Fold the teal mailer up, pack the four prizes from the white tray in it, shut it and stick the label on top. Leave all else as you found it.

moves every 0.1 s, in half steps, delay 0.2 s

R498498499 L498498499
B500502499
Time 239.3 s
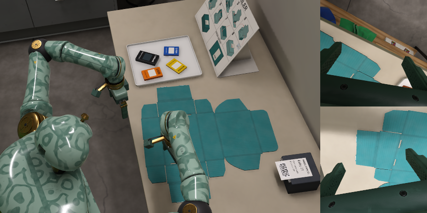C552 R508826444500600501455500589110e518776374 L455838515501600500456500590110e387789541

B499507497
B498514494
B497521491
R499500502 L499500502 B496528487
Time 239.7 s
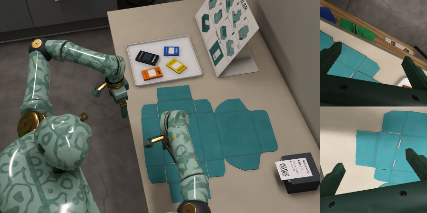C552 R506826446500600501456499590110e516776375 L454838516500600500456500590110e387789543

B496535484
B495540482
B494544481
R497498500 B494548479
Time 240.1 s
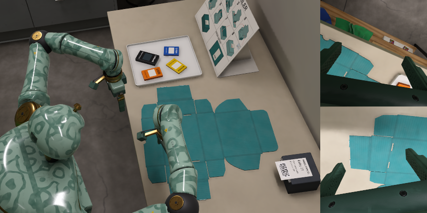C552 R501826453500600501460499592110e507776382 L452838526500600500461500592110e385789556

B494551477
B493553476
B493555476
B494555476
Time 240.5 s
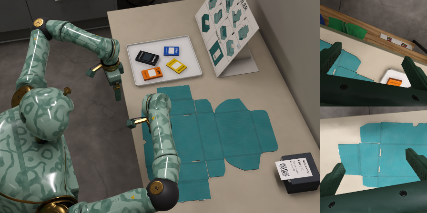C552 R492826464500600501467500594110e494776393 L448838541500600500467500594110e384789575

B494553477
B494550478
B494548479
B494544481
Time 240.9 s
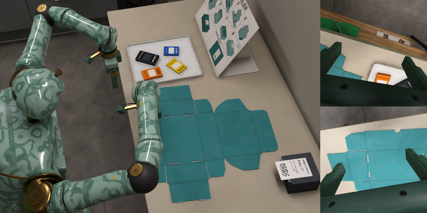C552 R484826477500600500473500596110e481776406 L445838556501600500474500596110e384789595

B495539483
B496533485
B496527488
B497521491
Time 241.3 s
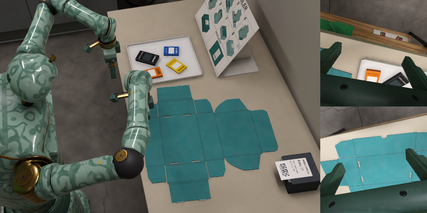C552 R478826487500600500479500598110e471776416 L444838568501600500479500598110e385789610

B498514494
hold
hold
hold
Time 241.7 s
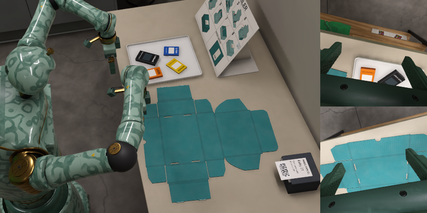C552 R476826491500600500480500598110e468776420 L444838573501600500481501598110e385789615

hold
hold
hold
hold
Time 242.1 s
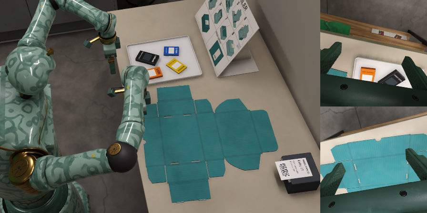C552 R476826491500600500480500598110e468776420 L444838572501600500481500598110e385789615

R436506490509504519482
R374508482515512541463
R357492479519528559500
R366468486518544573482
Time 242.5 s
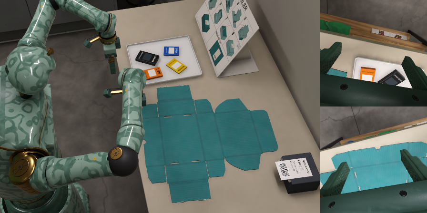C552 R463827489487599507485491598073e469782414 L444838572501600500481500598110e385789615

R392446495512552581500
R417426501507554585482
R440410503503554587500
R459398505499552589482
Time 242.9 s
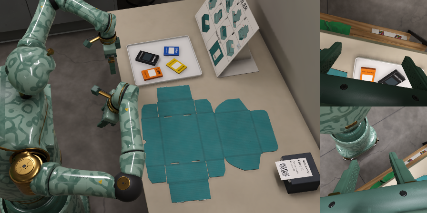C552 R439817488443576530529484594037e471800404 L444838572501600500481500598110e385789615

R479388502495546591500
R496382499491542593481
R512380497489536596500e486542472
R529378494488532598500
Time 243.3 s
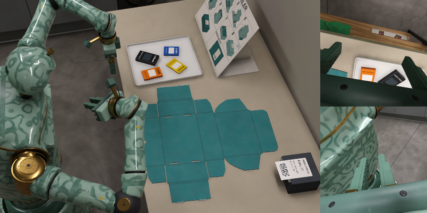C552 R434794488422532554561518577000e469813398 L444838572501600500481500598110e385789615

R547382490488526598500
R561386488487522599500
R578396485487518599500
R590406482488514601500
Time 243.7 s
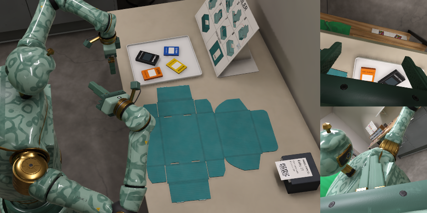C552 R443768487430483569544566561000e466819392 L444838572501600500481500598110e385789615

R603418479490512602500
R613432479491510603500
R621450477494508602500
R627468476495508601500
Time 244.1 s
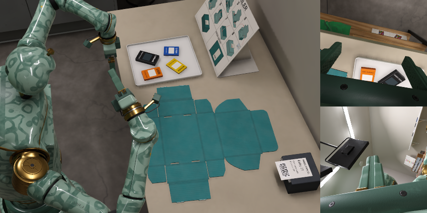C552 R461752483459451577499585553000e463821387 L444838572501600500481500598110e385789615

R631490474497508602500
R633508474499510603500
R632532473500512602500
R627552472501514600500
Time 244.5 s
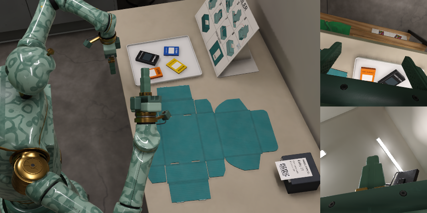C552 R492748477513441579438558553000e459820380 L444838572501600500481500598110e385789615

R621576467501520600500
R612596463502526598500
R598610451501534593500
R588620438499542586500
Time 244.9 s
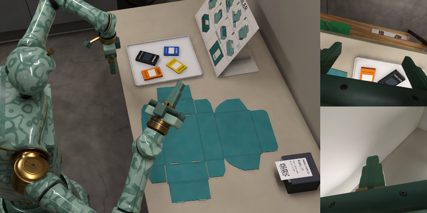C552 R518763470559466573423502564000e457821377 L444838572501600500481500598110e385789615

R574620420498550578500
R556618410495556568500 L506500495500506500478
R532610416480550555500 L542508474505536496500
R506606435465532544500 L581516448509570494467
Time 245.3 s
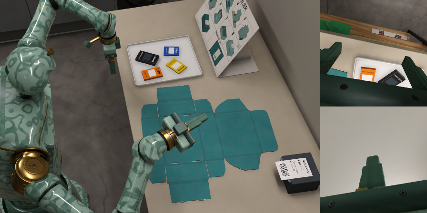C552 R534788454588510546459467585000e456823376 L444838572501600500483500598099e386789615

R478610476448496541500 L600520435510586493500
R451614519435462541500 L604522433509588492478
R438610537429444542500 L601522433509588492500
R434610539429440542500 L603522431510588490478
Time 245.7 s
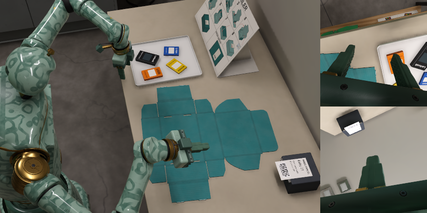C552 R531812448580550534467490594000e456819374 L464842559506600505539493592044e408788607

R434610533430442545500 L605520431510588490500
R433608530428442544500 L604520430510588490479
R434606529429442542500 L603520431508588489500
R439596525436446540500 L595520436507582490500
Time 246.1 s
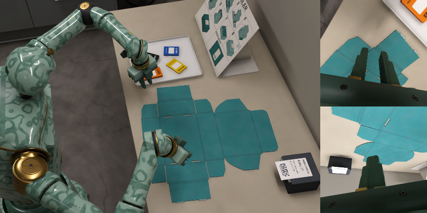C552 R519834454548584527433515573000e460815380 L484846546514599506582485555008e423792597

R462556514458466526500 L558512458505552494500
L519504484
R494498501
hold
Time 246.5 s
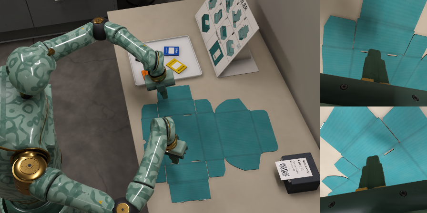C552 R509850459521598503410518541000e468813394 L500850535520598502597480510000e436801583

R500500500
hold
L499496502
hold
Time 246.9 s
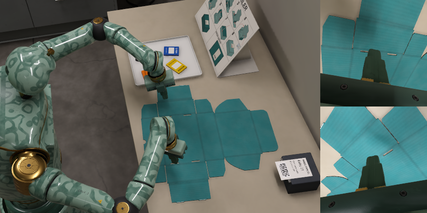C552 R509850459521598503411518541000e468813394 L500850535521598502597479510000e435801584

hold
hold
R523532502 L525530503
R546564504 L545562506
R542576504 L539574504502500501500
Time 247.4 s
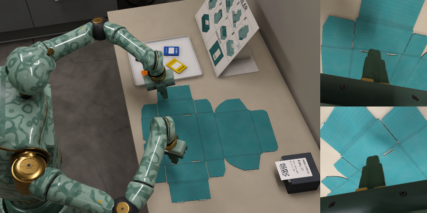C552 R509850459521598503411518541000e468813394 L500850535521598502597479510000e435801584

R522566501 L520566503
R504556501 L504558501
R497552500 L497552500
R487534498501498498500 L485532497
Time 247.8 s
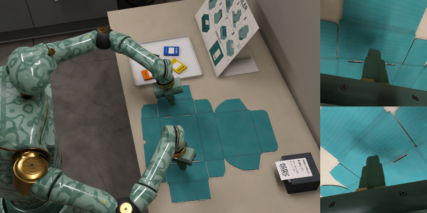C552 R517866459520598502411518541000e467823398 L508865536520598502597480510000e438812579

R473512493 L469510492501498498500
R457510488499496502500 L446512485500496500500
R445510484499494502500 L431512482499494502500
R439512482500494503500 L423512480499494504500
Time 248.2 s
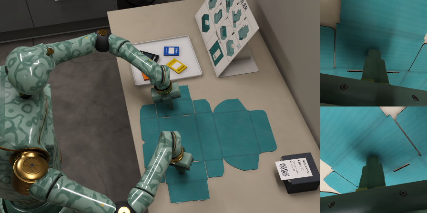C552 R513870458522597503410519540000e465825394 L504870535522597503597477511000e436813582

R437512481499494504500 L421512479499496504500e485490524
R437512481498494503500 L423512480499496504500
R437512481499494504500 L421512482499494504500
R437512481499494504500 L420512481501494506500
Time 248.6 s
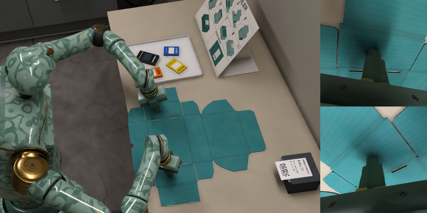C552 R503870456523597504409520536000e462825388 L490870532523597503596477515000e433811587

R437512481e480508473 L423512480500496507500
R447512484499496504500 L436514483500496507500
R461512489 L452512487
R478512493 L470512493
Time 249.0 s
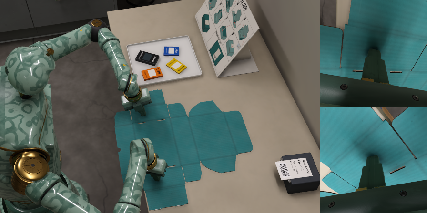C552 R489870452523597505408520533000e458826380 L474870528523597504595477519000e430809590

L484512498499500504500
hold
hold
R497482508502506507500 L492474491500500503510
